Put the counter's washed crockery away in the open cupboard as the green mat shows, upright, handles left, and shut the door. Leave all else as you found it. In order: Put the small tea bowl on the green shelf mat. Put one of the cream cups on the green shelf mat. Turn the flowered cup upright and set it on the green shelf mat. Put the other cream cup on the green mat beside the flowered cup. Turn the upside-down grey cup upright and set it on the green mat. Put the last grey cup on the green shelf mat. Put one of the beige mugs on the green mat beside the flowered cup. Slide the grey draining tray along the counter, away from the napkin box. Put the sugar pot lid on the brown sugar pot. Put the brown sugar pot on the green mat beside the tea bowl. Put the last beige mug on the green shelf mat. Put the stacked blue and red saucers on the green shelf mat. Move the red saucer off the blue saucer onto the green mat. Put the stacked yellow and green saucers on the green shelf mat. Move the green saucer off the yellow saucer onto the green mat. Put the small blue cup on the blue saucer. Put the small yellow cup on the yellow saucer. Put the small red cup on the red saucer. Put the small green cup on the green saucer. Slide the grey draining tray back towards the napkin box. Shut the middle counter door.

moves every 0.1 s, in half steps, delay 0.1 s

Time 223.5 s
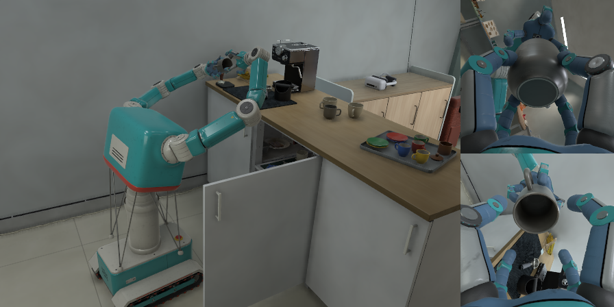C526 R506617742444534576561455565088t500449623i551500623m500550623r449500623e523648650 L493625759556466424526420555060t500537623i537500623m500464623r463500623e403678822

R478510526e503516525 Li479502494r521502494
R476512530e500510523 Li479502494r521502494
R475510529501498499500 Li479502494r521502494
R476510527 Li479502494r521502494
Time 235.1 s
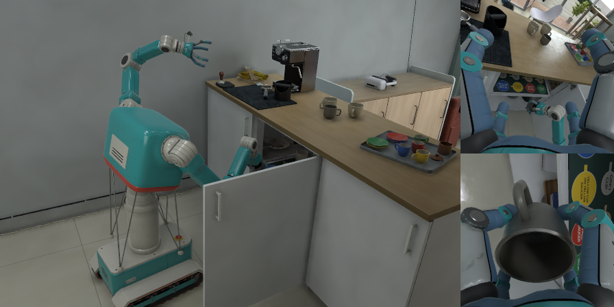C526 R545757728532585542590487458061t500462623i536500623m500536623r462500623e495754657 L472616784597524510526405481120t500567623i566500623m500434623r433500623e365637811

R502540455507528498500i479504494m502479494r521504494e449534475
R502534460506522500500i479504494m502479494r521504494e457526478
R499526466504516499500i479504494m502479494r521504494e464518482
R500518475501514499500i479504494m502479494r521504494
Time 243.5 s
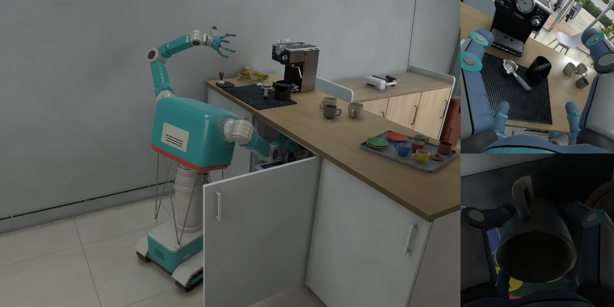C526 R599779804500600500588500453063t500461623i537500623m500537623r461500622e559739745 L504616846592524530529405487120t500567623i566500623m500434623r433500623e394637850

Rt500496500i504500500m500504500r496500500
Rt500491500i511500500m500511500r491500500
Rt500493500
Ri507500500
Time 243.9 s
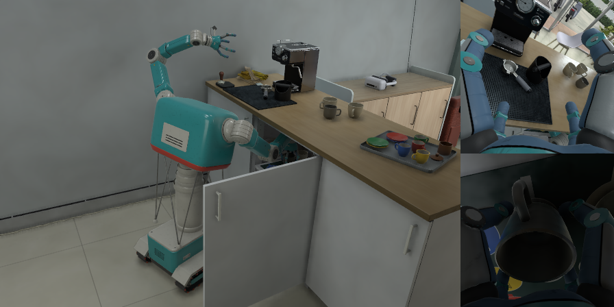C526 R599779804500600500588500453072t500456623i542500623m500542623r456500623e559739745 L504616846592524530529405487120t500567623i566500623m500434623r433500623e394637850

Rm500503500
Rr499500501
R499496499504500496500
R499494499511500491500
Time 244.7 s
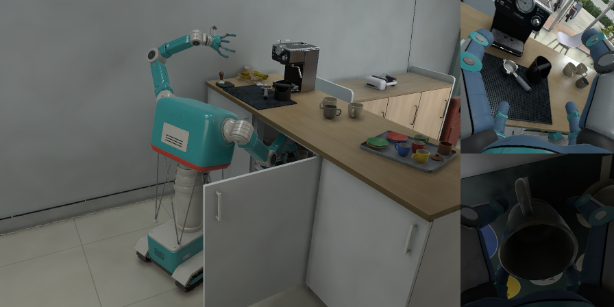C526 R599778804510599512588497453084t500451623i548500623m500549623r451500623e556746739 L504616846592524530529405487120t500567623i566500623m500434623r433500623e394637850

R496482496528500480500
R496478496527500478500
R493474493525500480500
R490474487525500480500
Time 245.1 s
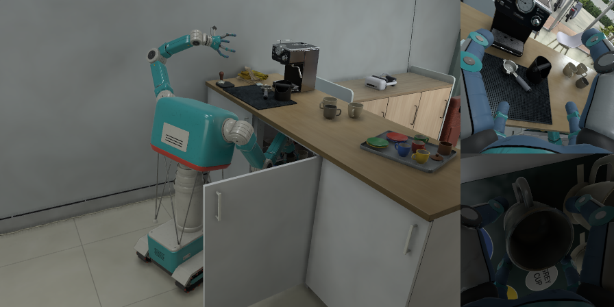C526 R599774803524592531587493452084t500451623i549500623m500549623r451500623e549754731 L504616846592524530529405487120t500567623i566500623m500434623r433500623e394637850

R484474479522500483500
R475474468520500486500
R467478460517498488500
R464482454513500490500
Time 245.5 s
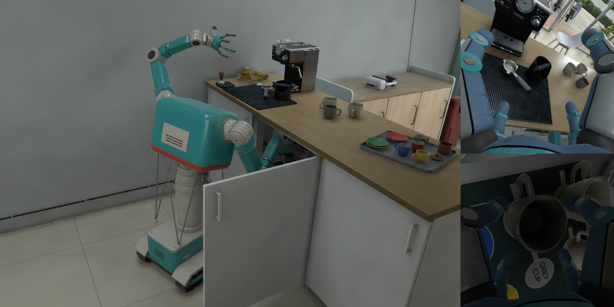C526 R596769800536581546586490451084t500451623i549500623m500549623r451500623e542761722 L504616846592524530529405487120t500567623i566500623m500434623r433500623e394637850

R467486457508500494500
R473490465504500496500e480514464
R484494479
hold
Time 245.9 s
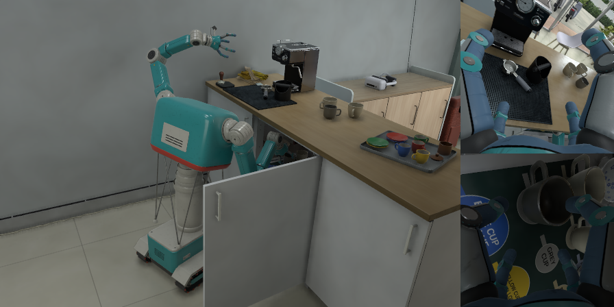C526 R589766791540576552586489450084t500451623i549500623m500549623r451500623e535766713 L504616846592524530529405487120t500567623i566500623m500434623r433500623e394637850

hold
hold
hold
hold
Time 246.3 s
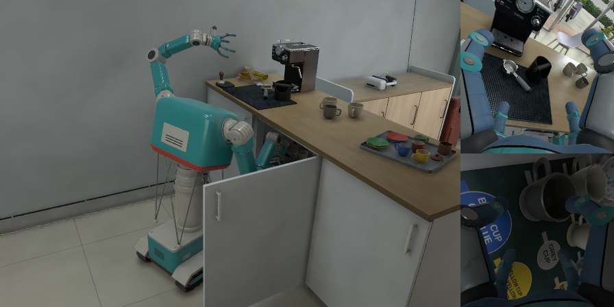C526 R588766790540576552586489450084t500451623i549500623m500549623r451500623e535766712 L504616846592524530529405487120t500567623i566500623m500434623r433500623e394637850

hold
R501498499
hold
hold
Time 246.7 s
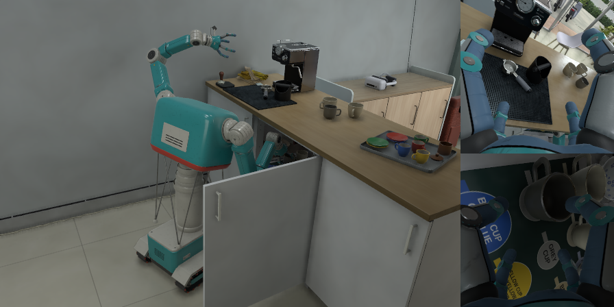C526 R589766790540576552586489450084t500451623i549500623m500549623r451500623e535766712 L504616846592524530529405487120t500567623i566500623m500434623r433500623e394637850

hold
B497500499
B489500495
B477500489
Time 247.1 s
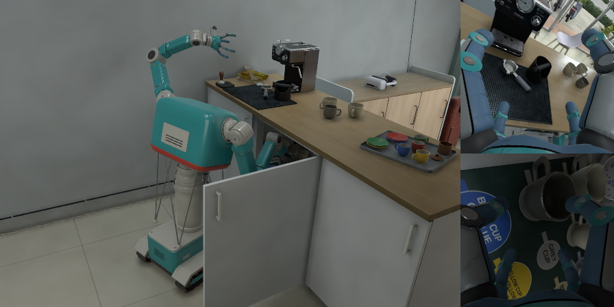C526 R588766790540576551586489450084t500451623i549500623m500549623r451500623e535766711 L504616846592524530529405487120t500567623i566500623m500434623r433500623e394637849

B465500483
R497494497 B455500478
B447500472
R500496497 L500498497 B440500469
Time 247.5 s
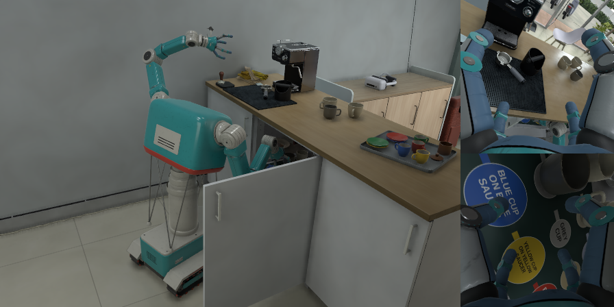C526 R581766775542576550584489447084t500451623i549500623m500549623r451500623e524766698 L498616834593524527528405486120t500567623i566500623m500434623r433500623e388637841

B436499466
B435499464
R499498499 B436499460
B440499459
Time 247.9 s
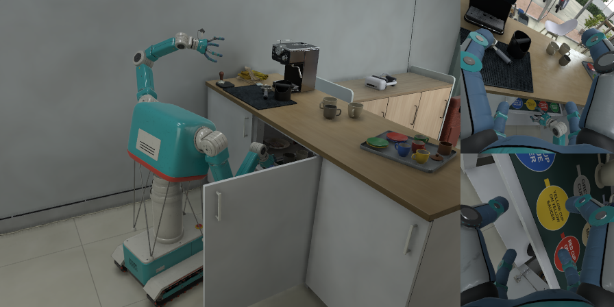C526 R564766747545576547580489441084t500451623i549500623m500549623r451500623e503766675 L486616812595524520527405484120t500567623i566500623m500434623r433500623e377637827

B446499459
B455498461
B466498465
L501498501 B477497468
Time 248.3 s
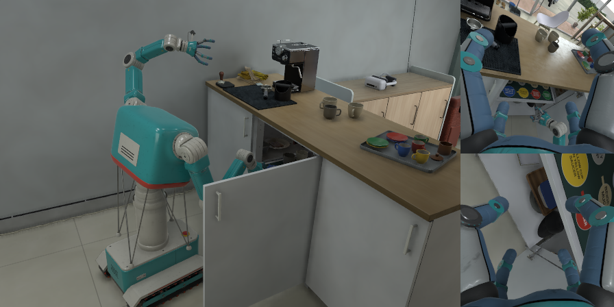C526 R549766724548576545577489437084t500451623i549500623m500549623r451500623e483766656 L474616793596524515526405482120t500567623i566500623m500434623r433500623e367637815

B489497474
L500498500
R501500504 L503500503
hold
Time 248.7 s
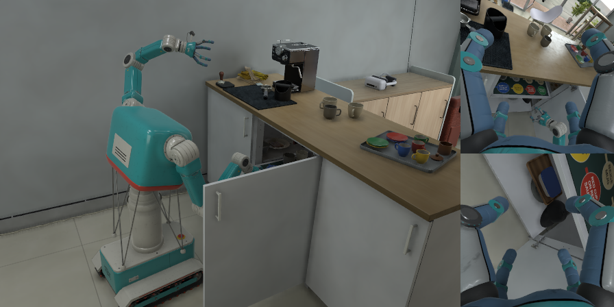C526 R546766713550576542573489433084t500451623i549500623m500549623r451500623e477766648 L476616786597524510526405481120t500567623i566500623m500434623r433500623e370637814

hold
hold
hold
hold
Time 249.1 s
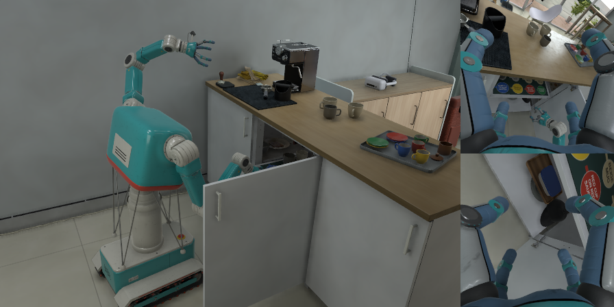C526 R546766713550576542573489432084t500451623i549500623m500549623r451500623e477766649 L476616786597524509525405481120t500567623i566500623m500434623r433500623e369637814

B500500500
R500486500e500490500 L497486497e511502508
R500468500501500499500e500474500 L494468494501500499500e524498515
R500452500e500460500 L493452496e531490516
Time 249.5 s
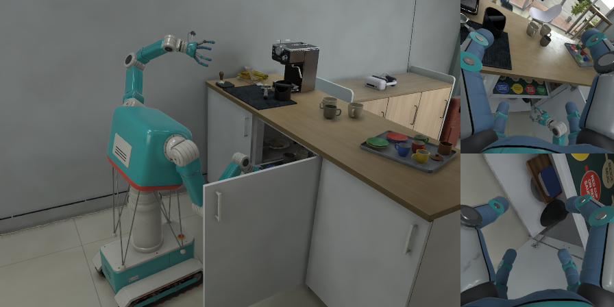C526 R546765713550576541573489432084t500451623i549500623m500549623r451500623e477765649 L476615786597524509525405481120t500567623i566500623m500434623r433500623e371638814

R499444499e501454501 L494444497e534484514
R499448499e500452503 L497448500e530480509
R500456500e497454500 L500456500e523478505
R499460499e496456496 L501460501e523478505
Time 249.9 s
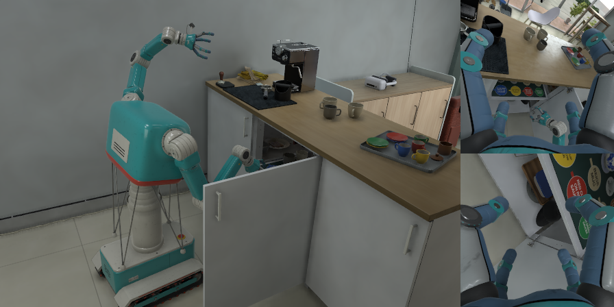C526 R546754713551575542573488432084t500451623i549500623m500549623r451500623e477756649 L475604785597523509525405480120t500567623i566500623m500434623r433500623e377634817

R499464499e494456494 L503464503e524482507
R499478499499500501500e490462493 L503478503e521490510
R497494500 L503492500e520504508
L500500500
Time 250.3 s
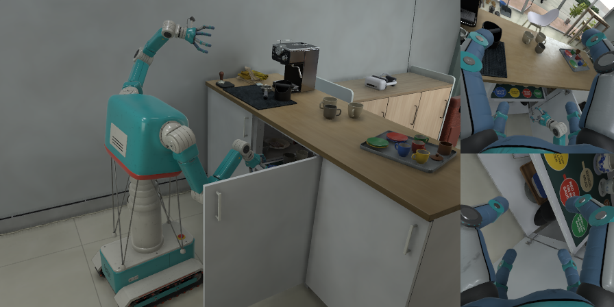C526 R546747713551576542573489432084t500451623i549500623m500549623r451500623e476747648 L475597786597524509525405480120t500567623i566500623m500434623r433500623e382631818

L500500500499500501500
hold
hold
hold
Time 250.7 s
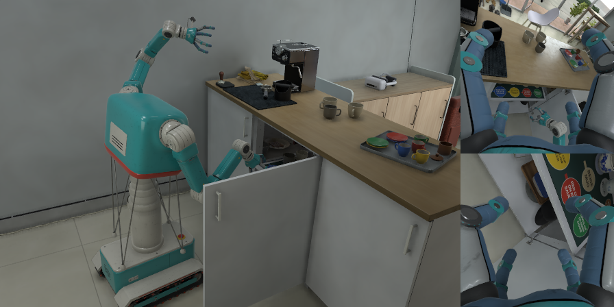C526 R546748713550576541573489433084t500451623i549500623m500549623r451500623e476746648 L476598786597524509525405481120t500567623i566500623m500434623r433500623e383632819

R499492507500498500500
R498486520503494500500e516494504
R494478535504490501500e528490505
R492470548506488503500e540484511
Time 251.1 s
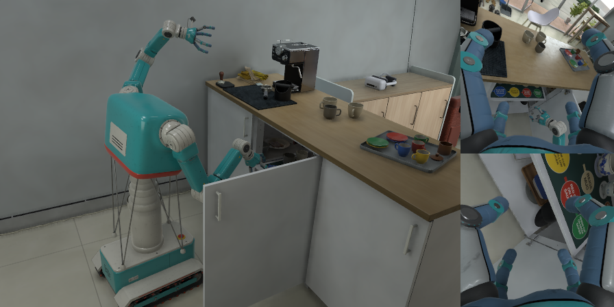C526 R546746716549575544575490434084t500451623i549500623m500549623r451500623e479745649 L476598786597524509525405481120t500567623i566500623m500434623r433500623e383632819

R488460561504484504500e551476516
R483456570504480504500e561468517
R479450571503478506500e570460520
R476448571499476507500e575450523
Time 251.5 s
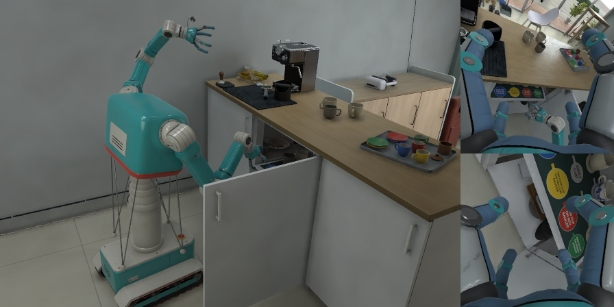C526 R543740728542575551582493443084t500451623i549500623m500549623r451500623e488741652 L476598786597524509525405481120t500567623i566500623m500434623r433500623e383631819

R476444568496478507500e580438527
R478444560492480509500e580426527
R482442547489484509500e581416525
R489440534485488507500e578406523
